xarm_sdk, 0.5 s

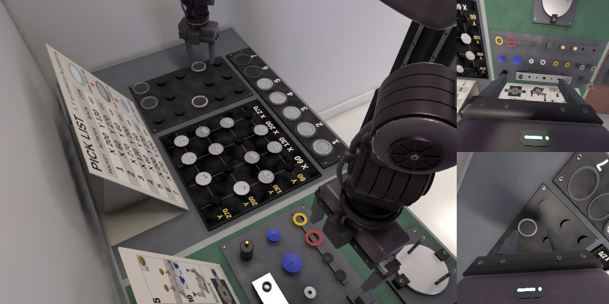R 312 -462 59, 0 0 -100, -70 71 0, 60. L 417 285 237, 0 0 -100, 0 100 0, 110. Base. Camera 658 396 742, -28 -55 -79, -88 47 -2
right.set_servo_cartesian([311.8, -462.1, 59.0, 179.8, -0.1, -135.2])
right.set_gripper_position(465)
left.set_servo_cartesian([417.5, 284.6, 236.6, -180.0, -0.1, -180.0])
left.set_gripper_position(850)
base.move(0.0, 0.0, 0.0)

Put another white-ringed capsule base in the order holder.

right.set_servo_cartesian([320.0, -471.9, 56.1, 180.0, -0.2, -135.3])
left.set_servo_cartesian([417.2, 284.8, 236.6, -179.9, -0.1, -180.0])
base.move(-0.1, -0.2, 0.0)
